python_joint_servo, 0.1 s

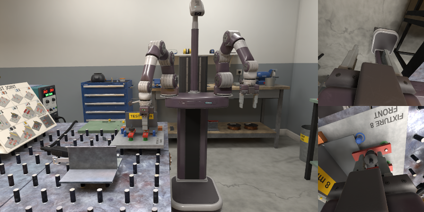R joints 22 18 40 91 -1 31 -107, 408 -328 131, 0 -1 -100, 100 -7 0, 35. L joints 15 -15 47 106 0 43 -17, 329 262 231, -1 0 -100, -3 -100 0, 65. Torso joints 687. Base. Camera 1570 -211 481, -98 -3 -19, -3 100 -2
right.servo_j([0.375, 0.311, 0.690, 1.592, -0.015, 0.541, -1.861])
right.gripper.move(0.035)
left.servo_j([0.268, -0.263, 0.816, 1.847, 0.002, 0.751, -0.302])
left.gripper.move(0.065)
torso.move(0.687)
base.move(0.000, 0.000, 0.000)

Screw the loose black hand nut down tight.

right.servo_j([0.378, 0.311, 0.691, 1.595, -0.001, 0.535, -1.326])
right.gripper.move(0.022)
